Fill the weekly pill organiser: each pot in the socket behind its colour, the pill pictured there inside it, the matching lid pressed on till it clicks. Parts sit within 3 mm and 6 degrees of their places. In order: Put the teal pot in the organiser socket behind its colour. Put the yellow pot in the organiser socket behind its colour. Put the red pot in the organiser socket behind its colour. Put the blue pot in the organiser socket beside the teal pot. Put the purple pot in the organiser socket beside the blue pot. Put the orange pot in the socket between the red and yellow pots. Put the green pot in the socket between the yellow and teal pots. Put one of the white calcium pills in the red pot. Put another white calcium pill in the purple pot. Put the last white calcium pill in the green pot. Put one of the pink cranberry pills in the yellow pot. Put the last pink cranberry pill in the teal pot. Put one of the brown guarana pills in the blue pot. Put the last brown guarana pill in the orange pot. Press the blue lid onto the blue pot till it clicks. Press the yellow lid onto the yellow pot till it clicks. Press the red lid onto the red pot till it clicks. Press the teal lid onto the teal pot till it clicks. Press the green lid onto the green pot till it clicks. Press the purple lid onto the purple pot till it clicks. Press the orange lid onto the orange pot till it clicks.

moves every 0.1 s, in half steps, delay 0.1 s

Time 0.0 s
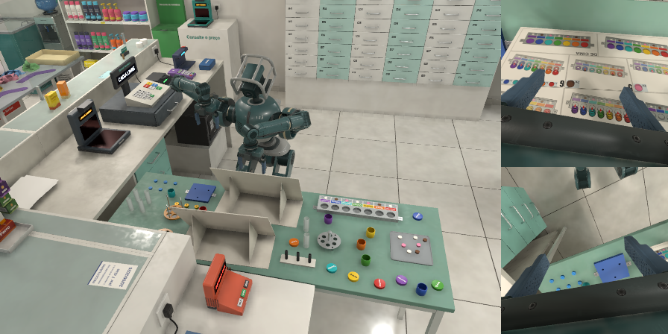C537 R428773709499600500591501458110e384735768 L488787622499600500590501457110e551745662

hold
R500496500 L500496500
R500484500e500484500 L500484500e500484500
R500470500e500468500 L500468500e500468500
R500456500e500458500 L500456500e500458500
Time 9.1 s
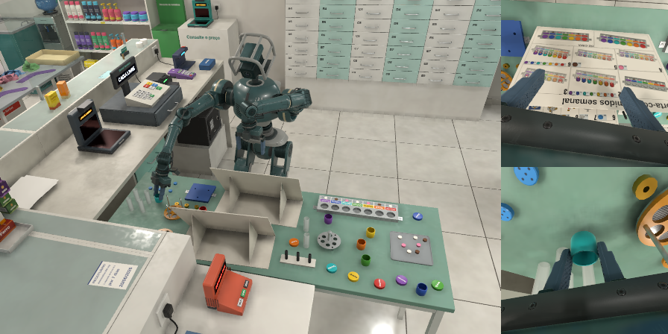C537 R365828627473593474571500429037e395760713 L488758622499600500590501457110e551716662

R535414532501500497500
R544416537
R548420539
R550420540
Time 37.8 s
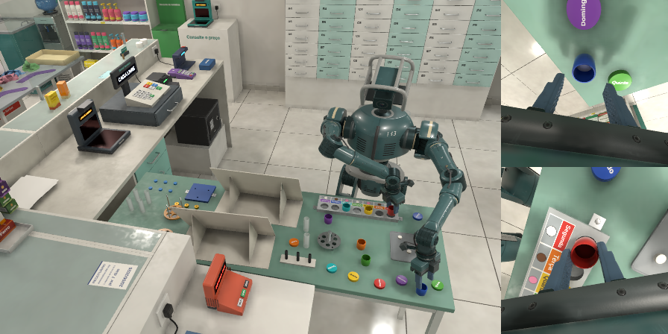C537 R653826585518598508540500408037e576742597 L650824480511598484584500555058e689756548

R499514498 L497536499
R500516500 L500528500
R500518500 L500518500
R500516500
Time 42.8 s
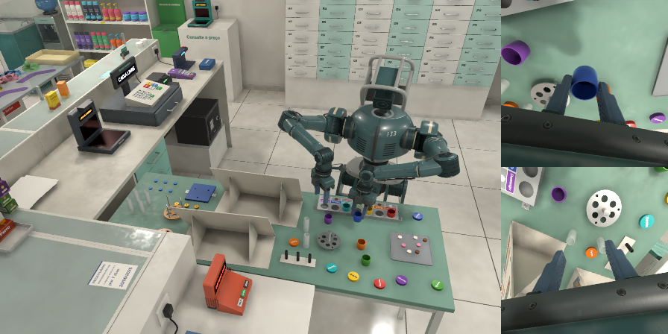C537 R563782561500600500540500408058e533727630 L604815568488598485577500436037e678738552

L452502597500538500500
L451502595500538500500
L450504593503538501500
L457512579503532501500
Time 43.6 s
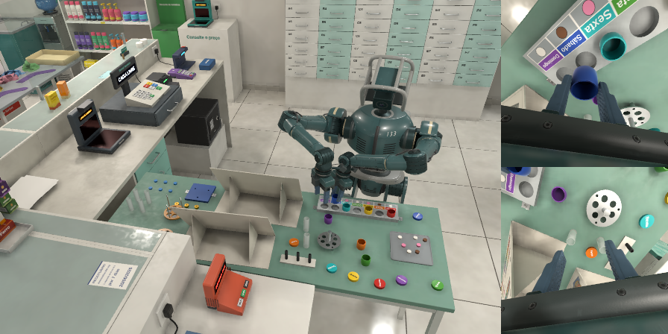C537 R563783561500600500540500408058e533727630 L587819601483598492540500408037e653742562

hold
hold
L502508499498500501500
L504516498
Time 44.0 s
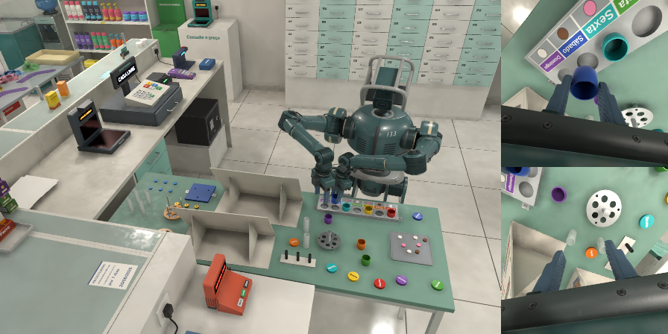C537 R564783561500600500540500408058e533727630 L587820601483598493540500408037e653742562

L504522500
L504526498
L502530499
L500528500
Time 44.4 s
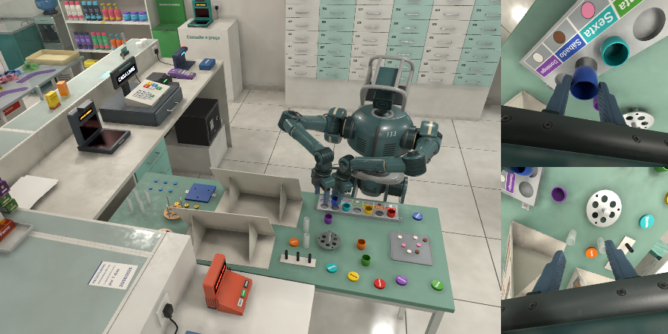C537 R564783561500600500540500408058e533727630 L588823601482598492540500408037e653744562

L500524500
L500518500
L500516500
L500516500
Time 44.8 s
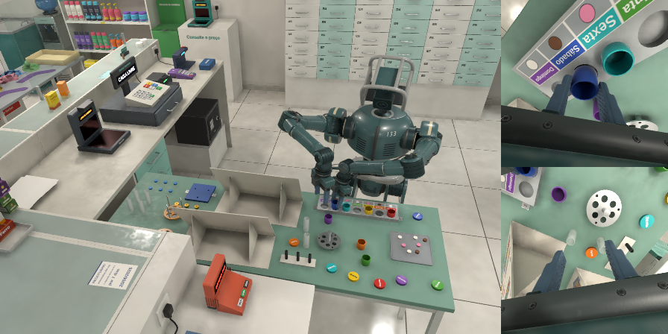C537 R564783561500600500540500408058e533727630 L588829601482598492540500408037e652747562

L500516500
L500514500
L500510500
hold
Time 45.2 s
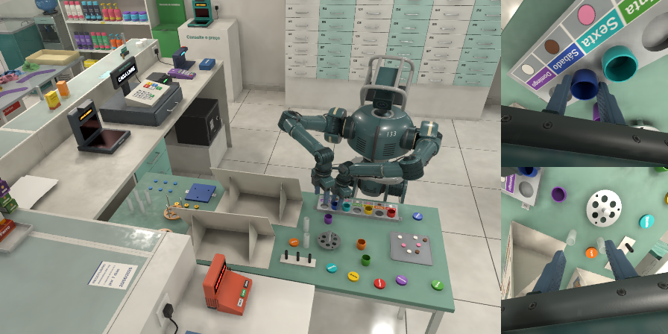C537 R564783561500600500540500408058e533727630 L588832601482598492540500408037e651748562

hold
L500504500500500500513
hold
hold
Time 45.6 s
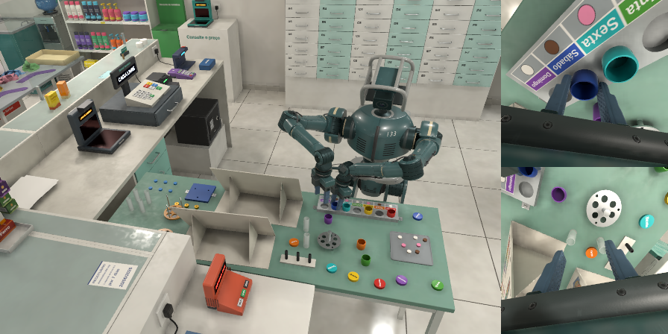C537 R564783561500600500540500408058e533727630 L588833601482598492540499408043e651748562

hold
L500488500
L502466499
L507452477501498497508
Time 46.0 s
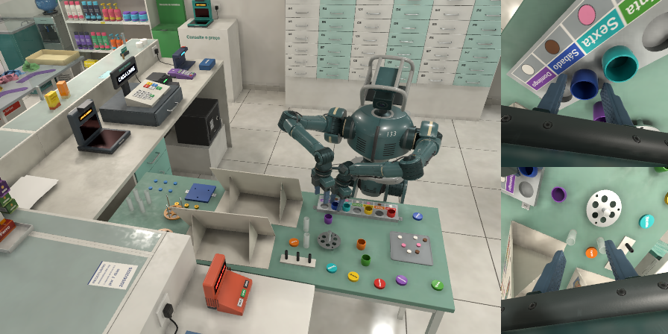C537 R564783561500600500540500408058e533727630 L588831601482598492540500408050e651748562

L517456437504492494500
L527470406505488491500
L532484393505486491500
L533492390505486491500
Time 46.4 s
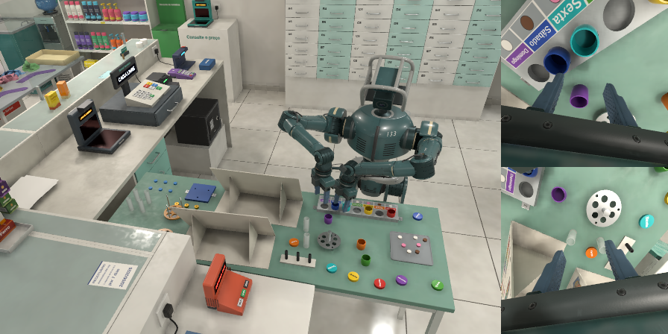C537 R564783561500600500540500408058e533727630 L592823587487599493545500411058e660744557

L534496392505488491500e552500479
L534498392505488491500
L532498391505486491500
L532502393505486491500
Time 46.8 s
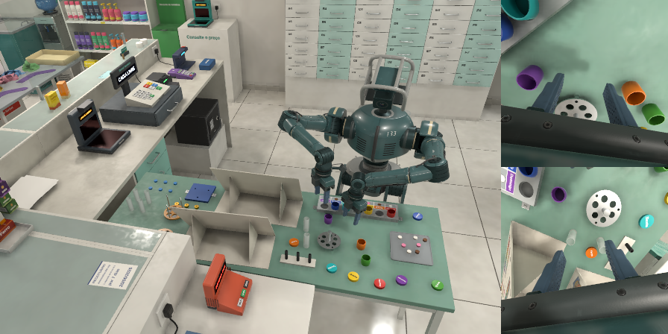C537 R564782561500600500540500408058e533727630 L599822564493600497553501415058e672744552

L531502396505488491500
R506514508 L527506411503490492500
R514540522 L520514434502492495500
R523566536 L513516461501494497500
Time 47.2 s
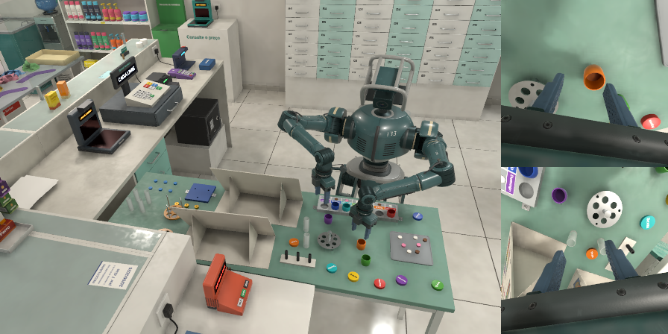C537 R565785562500600500540500408058e533727630 L605822543499600500560501420058e677748550

R529582544 L505508482
R532590547e485522507
R533592549
R533590549
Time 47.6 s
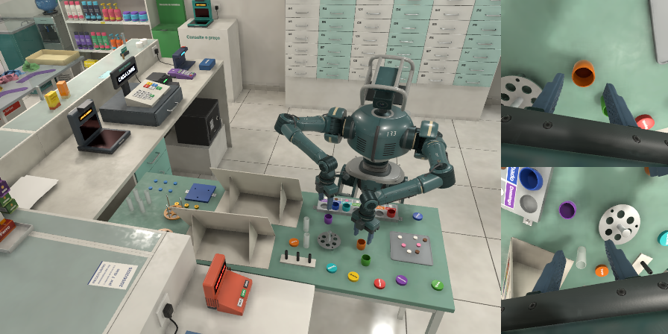C537 R570800570500600500540500408058e529732632 L606824540499600500562500421058e678750550

R531588548502500499500
R525580539
R520564528
R512542517e501510493
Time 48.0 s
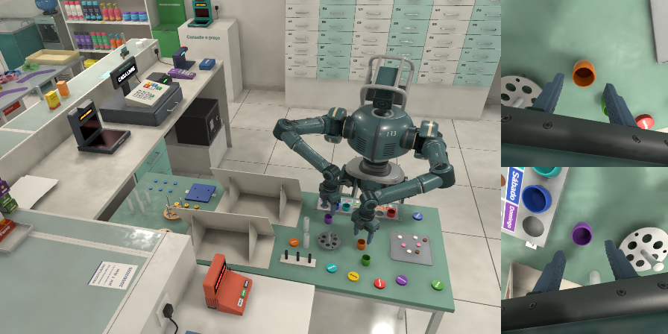C537 R576820580500600500539500408058e527738631 L606824540499600500562500421058e678750550

R505520506
R501504502
hold
hold
hold
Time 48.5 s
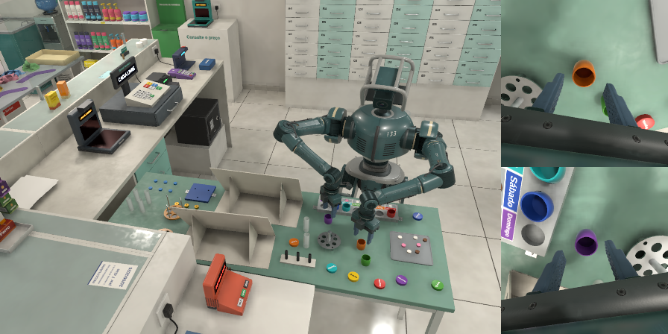C537 R578824581500600500540500408058e528740630 L606824540499600500562500421058e678750550

R498514496 L501516502
R498528495 L501530502
R498538496 L499538503501500497500
R498536496 L498536501
